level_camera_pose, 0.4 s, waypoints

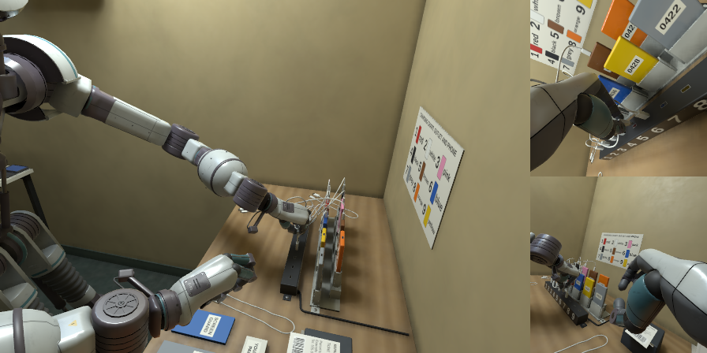R -45 494 493, 44 70 57, 74 -64 21, 8, tips 24 38 133, 26 79 135, 9 54 93. L 126 626 868, 22 86 46, -97 20 10, 0, tips 20 -46 154, 25 -68 156, 9 -56 80. Base. Camera 718, 1 44 90, 100 -2 0
R489624373544570557574436521008t500500500i500500500m500500500 L532656467522586546403520510000t500500500i500500500m500500500 B500500500

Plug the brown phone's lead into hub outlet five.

R489624373544570557574436521009 L532658468517590540401515508000t502490497i502512497
